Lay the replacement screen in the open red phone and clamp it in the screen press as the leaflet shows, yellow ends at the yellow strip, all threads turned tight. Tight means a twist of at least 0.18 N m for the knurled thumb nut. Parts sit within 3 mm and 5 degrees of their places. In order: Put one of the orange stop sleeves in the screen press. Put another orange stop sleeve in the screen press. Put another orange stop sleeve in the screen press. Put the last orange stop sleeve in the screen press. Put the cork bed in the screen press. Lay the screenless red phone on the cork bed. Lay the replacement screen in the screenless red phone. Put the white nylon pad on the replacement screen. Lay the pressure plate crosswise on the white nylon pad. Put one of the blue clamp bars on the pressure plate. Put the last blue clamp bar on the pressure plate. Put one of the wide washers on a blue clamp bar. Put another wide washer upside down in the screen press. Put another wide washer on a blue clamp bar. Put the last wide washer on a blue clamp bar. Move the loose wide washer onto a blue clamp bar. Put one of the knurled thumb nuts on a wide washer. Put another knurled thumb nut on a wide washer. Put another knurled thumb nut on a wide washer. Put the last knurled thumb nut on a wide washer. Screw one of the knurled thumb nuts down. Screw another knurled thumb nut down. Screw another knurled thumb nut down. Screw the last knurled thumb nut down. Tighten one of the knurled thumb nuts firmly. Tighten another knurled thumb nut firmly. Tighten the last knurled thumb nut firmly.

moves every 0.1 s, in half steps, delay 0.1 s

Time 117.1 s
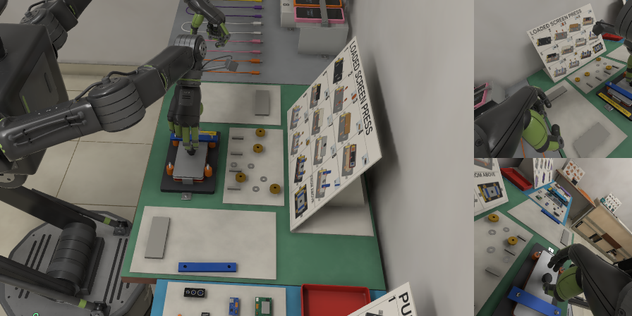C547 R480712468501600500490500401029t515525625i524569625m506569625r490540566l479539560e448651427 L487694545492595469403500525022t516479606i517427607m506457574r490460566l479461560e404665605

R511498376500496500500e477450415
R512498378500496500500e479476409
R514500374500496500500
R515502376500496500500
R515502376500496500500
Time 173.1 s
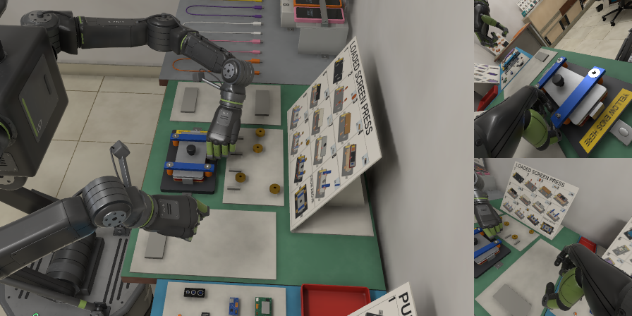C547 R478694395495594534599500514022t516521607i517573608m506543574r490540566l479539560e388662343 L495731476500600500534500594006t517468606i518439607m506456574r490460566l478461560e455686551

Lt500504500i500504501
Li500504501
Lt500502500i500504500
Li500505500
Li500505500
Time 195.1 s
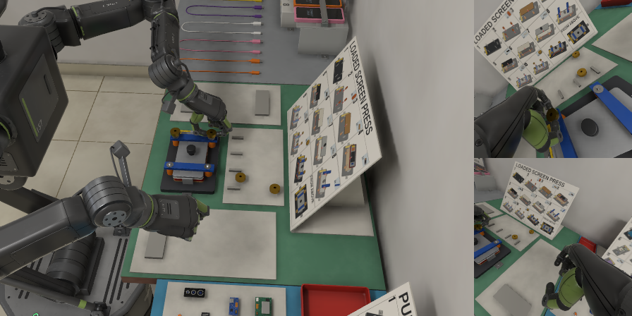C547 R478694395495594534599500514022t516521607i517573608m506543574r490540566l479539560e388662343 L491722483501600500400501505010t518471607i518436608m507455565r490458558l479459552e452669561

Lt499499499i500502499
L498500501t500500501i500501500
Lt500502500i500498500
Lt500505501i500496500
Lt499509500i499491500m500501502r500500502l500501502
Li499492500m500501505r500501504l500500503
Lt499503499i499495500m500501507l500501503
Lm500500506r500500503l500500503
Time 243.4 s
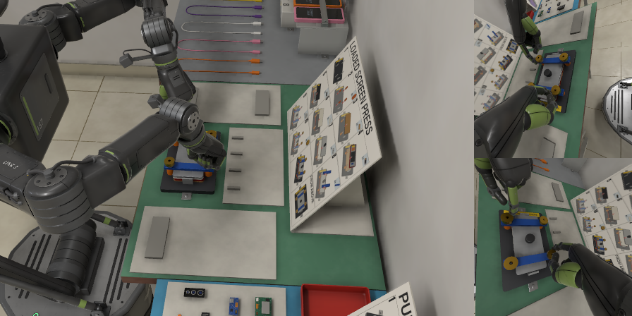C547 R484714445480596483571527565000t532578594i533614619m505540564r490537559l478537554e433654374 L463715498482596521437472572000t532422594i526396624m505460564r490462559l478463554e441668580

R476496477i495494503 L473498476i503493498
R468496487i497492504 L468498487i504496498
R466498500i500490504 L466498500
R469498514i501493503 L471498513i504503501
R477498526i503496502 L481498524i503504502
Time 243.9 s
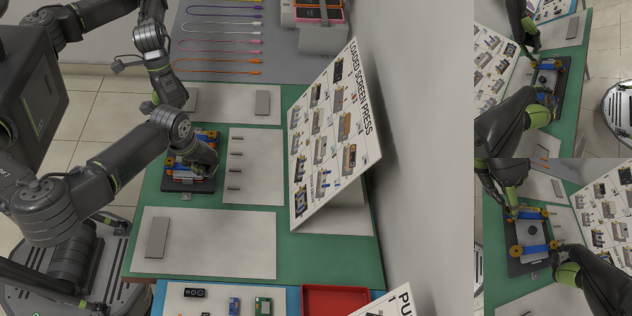C547 R479714440480596483572526564000t532578594i523611621m505540564r490537559l478537554e429654369 L458715493482596521437473572000t532422594i528385619m505460564r490462559l478463554e443668577

R492498532 L493500529i502505502
R504498529i503500500 L504500529i500504501
R515500524i504501499 L516500525i499504502
R523500517i504505498 L526498518i497503501
R530500505i502507498 L531498506i495502501
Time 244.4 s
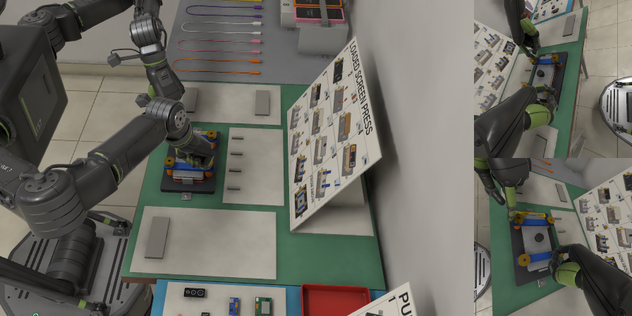C547 R477714447480596482571527565000t532578594i528599625m505540564r490537559l478537554e433653373 L456715500482596521438473573000t532422594i536390620m505460564r490462559l478463554e438669583

R530500493i500509498 L533498494i494498500
R523500479i500508498 L525500480
R513498470i499507497 L513500470i497492498
R502498465i498504498 L498498467i498493498
R487498468e482494480 L485496467i499493498
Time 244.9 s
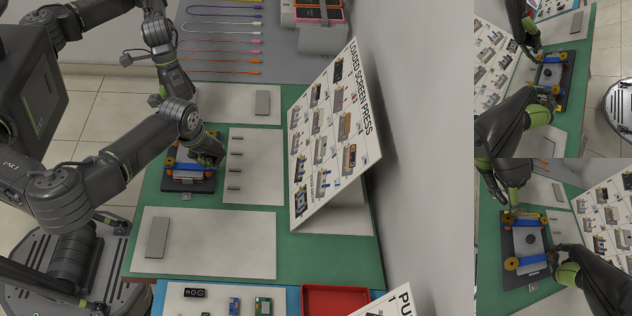C547 R483714446480596482571527566000t532578594i533613620m505540564r490537559l478537554e434655374 L463715499482596521437472572000t532422594i527397624m505460564r490462559l478463554e441669580

R476498477i496500500 L475496475i501493498
R468498487 L467498486i504495498
R466498500i499495502 L466498500i505499499
R468498513i501492504 L470498512i505502501
R475498525i505492504 L479498520i503505503
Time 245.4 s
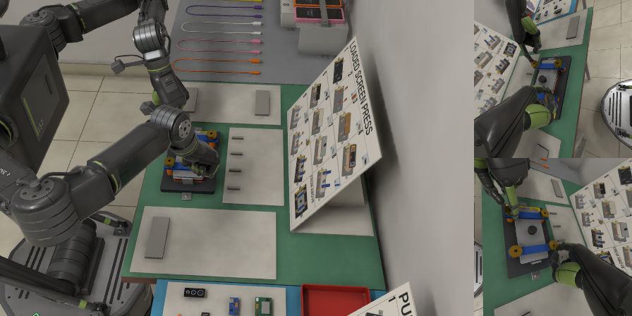C547 R479714440480596483572526564000t532578594i523620616m505540564r490537559l478537554e429653369 L458715494482596521436472572000t532422594i526382618m505460564r490462559l478463554e443669577

R482498535i509492503 L488498529i502507503
R493498538i513492504 L501498531i500505503e482498521
R503500539i516492503 L513498529i497507503e484494517
R509502534i517495502 L524498523i495506503e493502508
R511504526i518499501 L533498514i491508503e503502496
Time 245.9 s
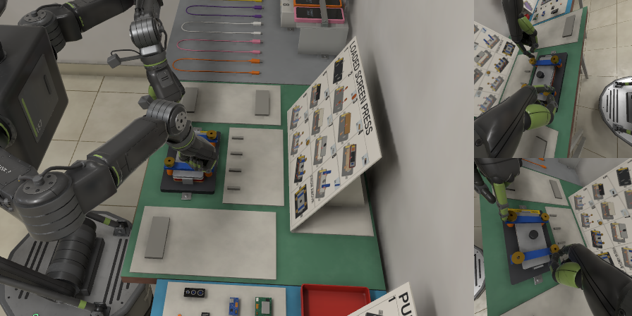C547 R479713444481597483575526561000t532578594i515602623m505540564r490537559l478537554e432652372 L456715498482596521438472574000t532422594i537386619m505460564r490462559l478463554e438668583

R515504515i520506499 L536500503i488505502
R512504505i519512497 L533500494i485502501
R504504495i518514496 L528502485i484497500
R497504490i516516495 L517502477i488487498
R483504489i515514495 L497502472i495482496
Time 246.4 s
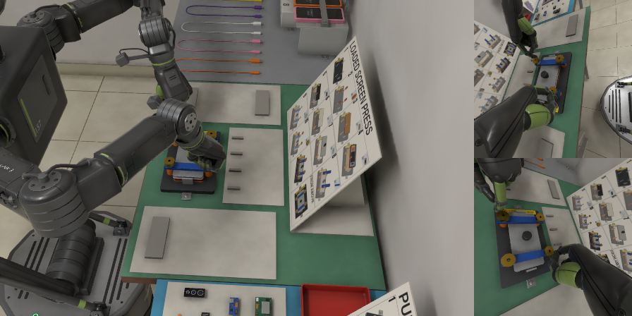C547 R484713443481597483574526563000t532578594i526597625m505540564r490537559l478537554e433654374 L462715498482596521439472574000t532422594i528409625m505460564r490462559l478463554e440669581

R472502486i512507496 L479500473i498480495
R462500493i511504496e488494486 L467498481i499487496
R459500504i509499499 L460496494i503492498
R460498519i508493502 L465498512i505498500
R464498531i509492503 L474498523i507501501
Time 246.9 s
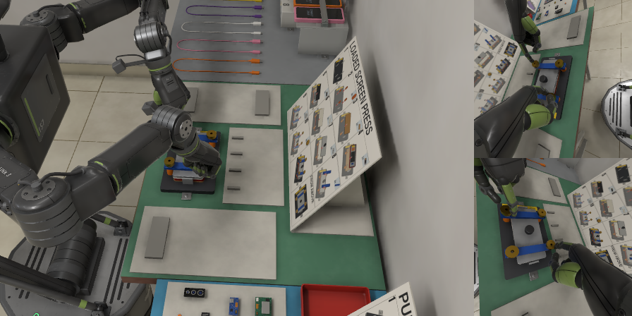C547 R481714439480597483574526562000t532578594i531621616m505540564r490537559l478537554e429653369 L459715494482596521436473572000t532422594i517383618m505460564r490462559l478463554e442667577

R474498541i512490504 L485498531i506505503
R481498544i515489504 L495500532i504512506
R484498538i519492502 L498500526i502516508
R481500528i522490503 Li500520510
Ri524491502 Li496521510
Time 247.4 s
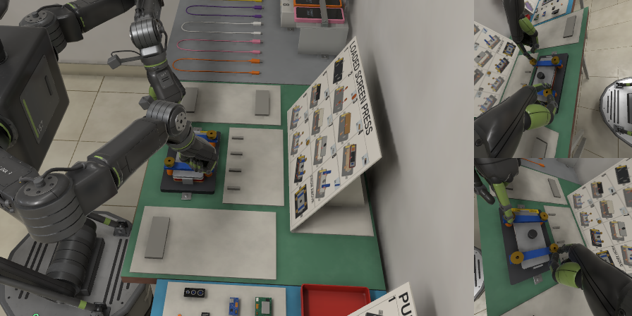C547 R479714443480597483576526560000t532578594i517613619m505540564r490537559l478537554e431652372 L456715498483596521438473573000t532422594i535376614m505460564r490462559l478463554e438668582

Ri526490502 Li496517508
Ri529491502 Li496510504
Ri532492501 L499498503i496502501
R484502520i532493501 L499496503i497496499
R493502524 L507496510i498494498
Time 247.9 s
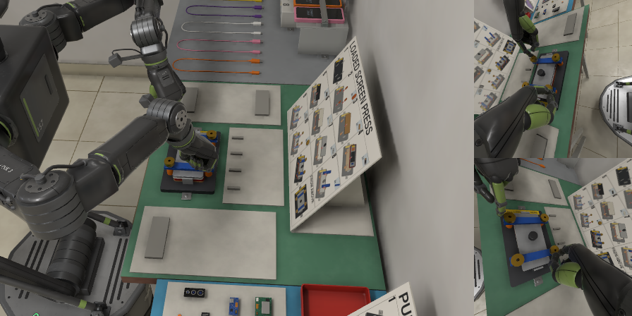C547 R479714444481597483575526560000t532578594i514609621m505540564r490537559l478537554e431652372 L457715499482596521437472573000t532422594i530397624m505460564r490462559l478463554e438668583

R504502529i532494500 L518498513i500496499
R511502524i532497499 L527498508
R512502514i530498499 L529498498i499495498
R507502496i523494500 L521498484i499495498
R506498474i499500500 L510498472i499493497
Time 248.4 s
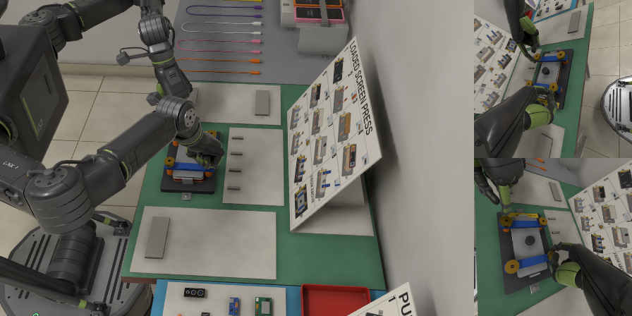C547 R483714447480596482572527564000t532578594i544604621m505540564r490537559l478537554e434654375 L462715501482596521437472572000t532422594i529393622m505460564r490462559l478463554e439669581

R499498469i488505500 L499498469i501495498
R491500471i484503502 L487498471
R483498473i484500503 L476498477i503496498
R473498478i487491506 L469498485
R467500493i493488506e488490490 L467498497i504501500
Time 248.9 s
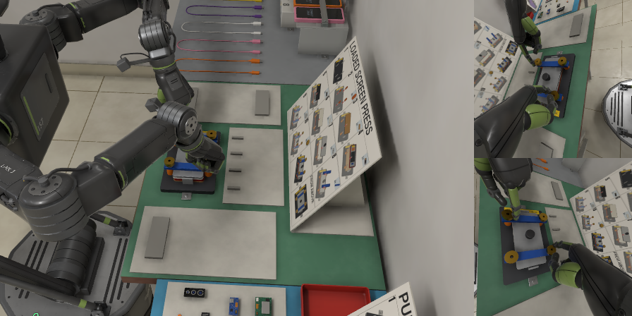C547 R482714442480597483571526565000t532578594i534623615m505540564r490537559l478537554e431655371 L462715495482596521436472572000t532422594i526385619m505460564r490462559l478463554e443668577

R466500509i498486507 L468498513i504501501
R473498526i502489505 L478498523500500500500i503502501
R484500534i506488505 L491498530i501504502
R497502536i510493502 L505498531i499505502
R513500532i507494501 L515500528i498506503
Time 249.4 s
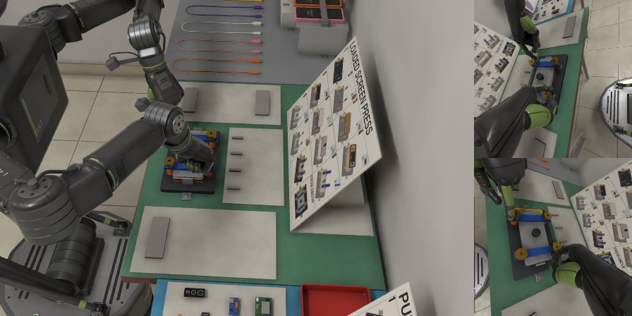C547 R477714443480597483573526564000t532578594i521603624m505540564r490537559l478537554e430653370 L456715497482596521437472572000t532422594i533384618m505460564r490462559l478463554e440669581

R522500520i504504498 L526500518i494506503
R530500509i503507498 L534500509i491505503
R531500495i503515496 L533500494i492501501e509492491
R531500481i503519496 L526500481
R523500472i498522495 L515498474i497494498
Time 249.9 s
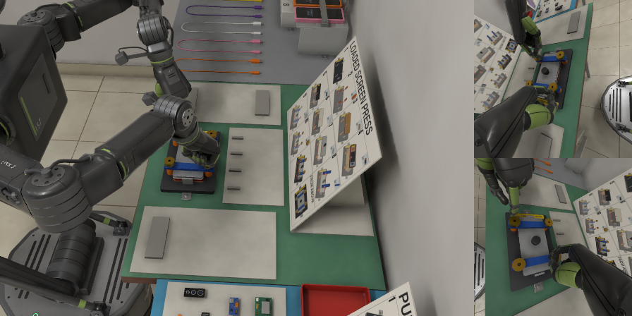C547 R480714448479596482570527566000t532578594i532589625m505540564r490537559l478537554e434654375 L461715501482596521437472573000t532422594i529398624m505460564r490462559l478463554e439669582

R519500467i494521495 L506500469
R510500468i489518496 L493500470i501491497
R502500470i486517496 L483500473i502491497
R495498478i484516495 L473500480i505494498
R489498488i482514495 L466498491i508496499
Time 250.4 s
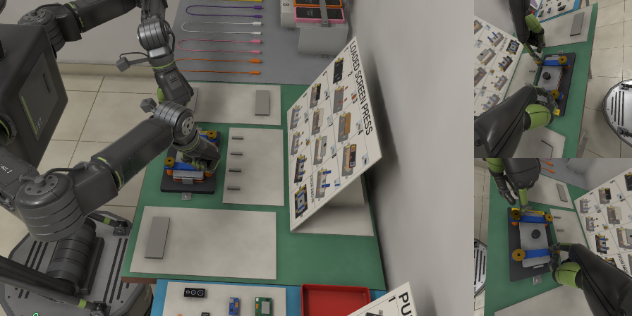C547 R479714443479596482568527569000t532578594i541606622m505540564r490537559l478537554e431655371 L462715496482596521435473571000t532422594i519391621m505460564r490462559l478463554e442668577

R489496501i481510497 L467498506i509502501
R493496513i482508497 L474500519i508505502
R501496520i484505498 L486500528i505511505
R511496524i486504498 L498500530i504515507
R522496520i489503498 L511502528
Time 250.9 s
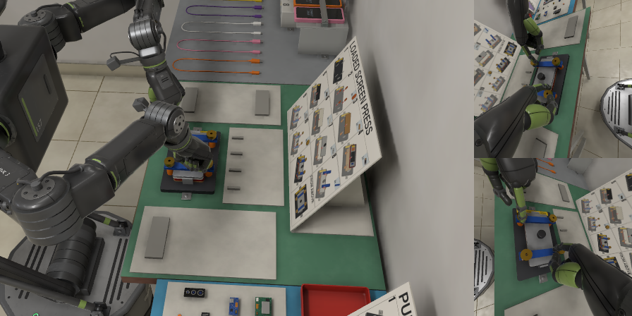C547 R476714444480596482569527567000t532578594i529614619m505540564r490537559l478537554e431654371 L456715497483596521436473572000t532422594i533375613m505460564r490462559l478463554e440668580

R531496515i491503498 L519504524i498521510
R535498502i492502499e508492514 L525506514i493519509
R531500490i493501499e504496507 L525506505i488520510
R520498482i498498501 L516506505i485513508
R511498478i506495503 Li483516508
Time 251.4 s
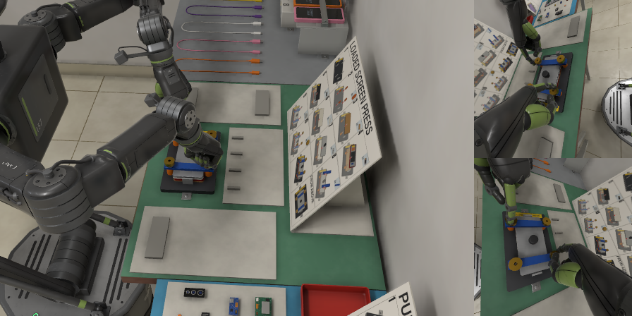C547 R482714446480596482570527566000t532578594i518616618m505540564r490537559l478537554e434653375 L461714499483597519438474574000t532422594i544384617m505460564r490462559l478463554e439669582

R499498478i508494503 Li485515507
R489498479i507495502 Li486517507
R481496485i506498501 L499510512i487518507
R475498495i504499500 Li490519506
R472498506i503499500 Li494517504
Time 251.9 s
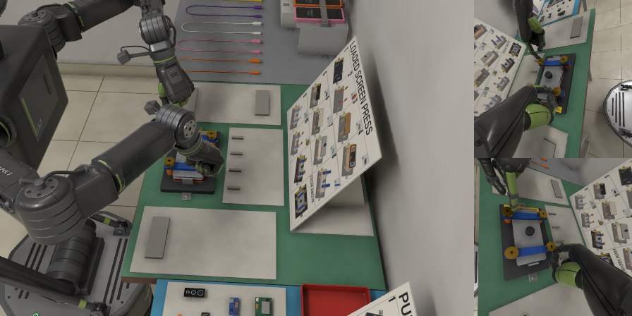C547 R481714440480596483571527565000t532578594i526612621m505540564r490537559l478537554e430654370 L463714500483597519437474573000t532422594i525396624m505460564r490462559l478463554e438669582

R470496516 Li501498499
R475498525i507498501 Li505488497
R486498533 Li505487496
R503498535 Li503492497
R516498530i504505498 Li503496499
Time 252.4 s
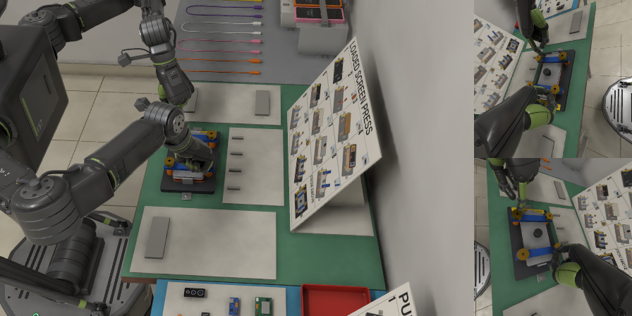C547 R476714443480596482572527564000t532578594i527604624m505540564r490537559l478537554e431653371 L462715500482596521436472572000t532422594i526395623m505460564r490462559l478463554e439669582

R525498516i503509497 Li503496499
R529498503i502507498 Li502495498
R525498491i501507497
R519498481i498504498 Li502495498
R509498475i499503499e493500490 Li502496498
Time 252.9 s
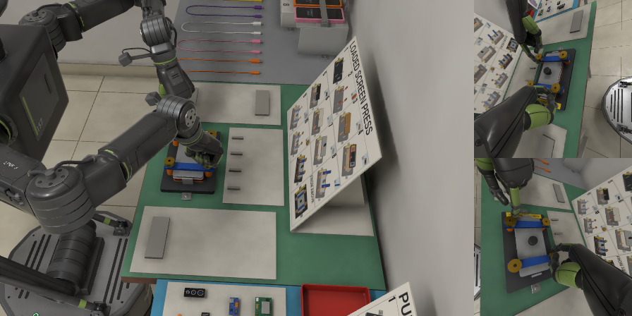C547 R482714447480596482571527565000t532578594i534612621m505540564r490537559l478537554e434654375 L462715501482596521436472572000t532422594i528391622m505460564r490462559l478463554e439669582

R499498473i498500500e488496486
R485498476i497498501
R476498481i497497502
R470498491i498493503 Li502499500
R469498501i500489504
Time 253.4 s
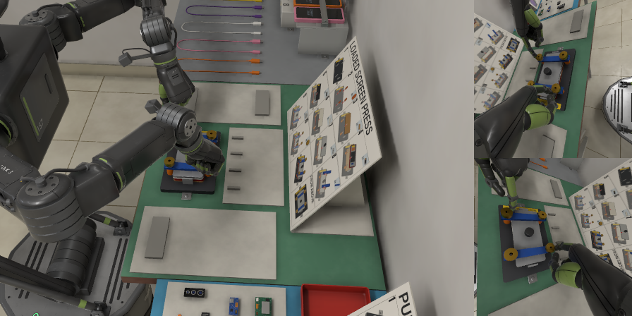C547 R481714441480596483572526564000t532578594i527619617m505540564r490537559l478537554e430654370 L462715500482596521436472572000t532422594i529388620m505460564r490462559l478463554e439669582

R469500514i501490504
R475500525i506492503 Li502500500
R484500534i509494502
R494500535i510499500 Li502500500
R502500524i505500500
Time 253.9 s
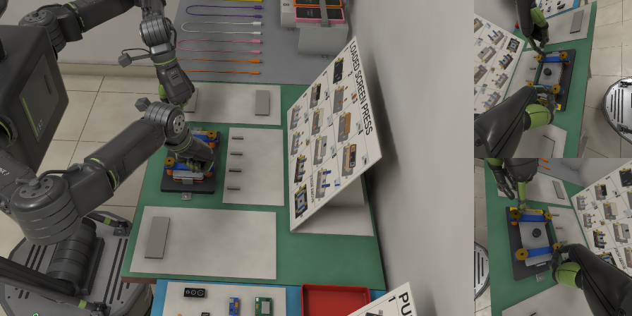C547 R477714443480596483572526564000t532578594i525602624m505540564r490537559l478537554e430653371 L462715500482596521436472572000t532422594i528389621m505460564r490462559l478463554e439669582

Ri503503499
Ri502504499 Li502502501
Ri502507498
R500498500i501506498 L499498498
R507498505i501506498 L508498498i502501500
